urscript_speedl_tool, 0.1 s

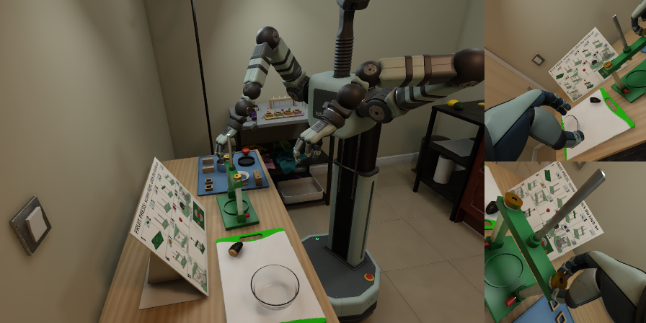R -95 480 1008, 1 100 1, -89 1 -46, 23, tips 12 21 104, 21 56 105, 5 56 105, -8 34 49. L 161 367 727, -12 99 5, 92 9 38, 40, tips 13 -13 104, 19 -65 105, 5 -66 105, -9 -34 55. Base. Camera 1529, -3 45 89, 100 7 0

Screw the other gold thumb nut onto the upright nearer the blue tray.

speedl(in_tool([0.000, 0.000, 0.000, -0.02, -0.01, 1.25]), a=5) # right
rq_move(228) # right
set_thumb([0.000, 0.000, 0.000]) # right
set_index([0.000, 0.000, 0.000]) # right
set_middle([0.000, 0.000, 0.000]) # right
set_ring([0.000, 0.000, 0.000]) # right
speedl(in_tool([0.000, 0.000, 0.000, 0.00, 0.00, 0.00]), a=5) # left
rq_move(128) # left
set_thumb([0.000, 0.000, 0.000]) # left
set_index([0.000, 0.000, 0.000]) # left
set_middle([0.000, 0.000, 0.000]) # left
set_ring([0.000, 0.000, 0.000]) # left
set_base([0.000, 0.000, 0.00])
